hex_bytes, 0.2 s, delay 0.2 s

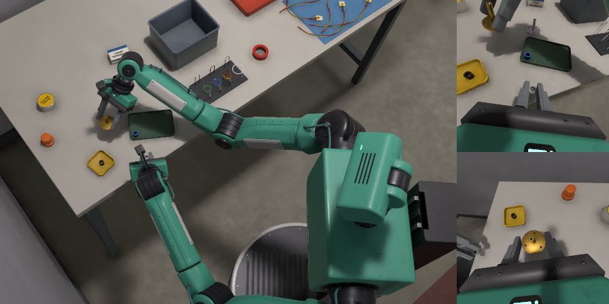R -272 1513 783, -39 77 -51, -80 -2 59, 49. L -143 1557 682, -16 67 73, 98 0 21, 15. Camera 1596, 7 91 41, 100 -8 0

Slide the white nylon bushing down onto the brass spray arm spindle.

8126077CD8FB7F66A3A549907C86916D77FC90DFF4
